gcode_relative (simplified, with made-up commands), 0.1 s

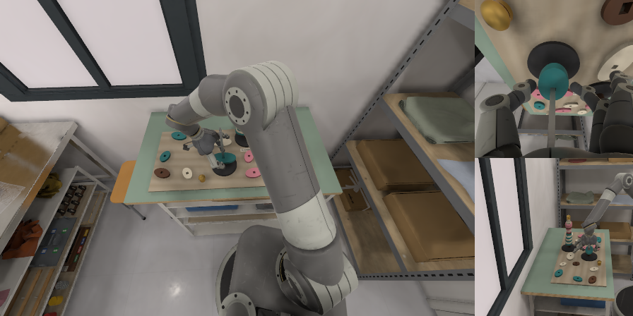R 456 333 81, 11 -44 -89, 97 23 0, 65, tips 0 -46 176, 30 108 170, 0 42 178, -30 108 170. Base. Camera 10 171 768, 55 11 -83, 19 -98 0

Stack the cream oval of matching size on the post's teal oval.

G91 G1 X-0.5 Y3.1 Z2.4 A0.0 B0.0 C0.0 S67.0
M100 (index) 0.0 3.2 -2.7
M100 (ring) 0.0 3.2 -2.7
